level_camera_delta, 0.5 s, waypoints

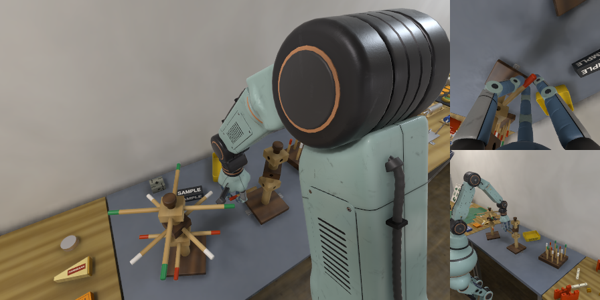R 37 585 414, 10 99 8, -58 -1 82, 16, tips 0 -9 147, 12 15 155, -16 11 156. Base. Head -29 42. Camera 730, 0 67 74, 100 0 0

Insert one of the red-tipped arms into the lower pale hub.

R520504504499499499485t500504497i501497500m500497499 B500500500 E501500
